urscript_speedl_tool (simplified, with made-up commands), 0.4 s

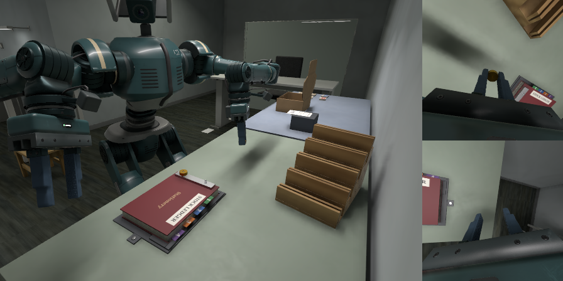R -234 225 306, 14 90 -42, -17 -39 -90, 46. L 105 291 695, 11 98 -15, -23 -12 -97, 21. Base. Camera 410, 1 39 92, 100 -1 0

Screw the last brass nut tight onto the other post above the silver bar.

right: speedl(in_tool([0.000, 0.000, 0.000, 0.00, 0.00, 0.00]), a=5)
right: rq_move(149)
left: speedl(in_tool([-0.124, 0.186, 0.031, 0.14, -0.18, -0.71]), a=5)
left: rq_move(254)
set_base([0.000, 0.000, 0.000])
